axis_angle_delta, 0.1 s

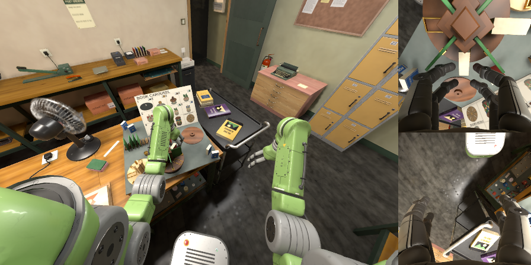R 469 -247 210, 0 0 -100, 0 100 0, 126, tips 18 -74 147, 18 74 147, -18 74 147, -18 -74 147. L 569 240 152, 14 -5 -99, 22 98 -2, 32, tips 19 23 146, 18 -25 146, -18 -20 146, -18 19 146. Base. Head 10 48. Camera 112 14 792, 66 12 -75, 17 -98 0

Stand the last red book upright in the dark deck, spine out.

right position: 0.0 0.0 0.0
left position: 0.0 0.0 0.0; gripper: 2.8; thumb: 0.0 0.0 0.0; index: 0.0 0.2 0.0; middle: 0.0 -0.2 0.0; ring: 0.0 0.3 0.0
base: 0.0 0.0 0.0
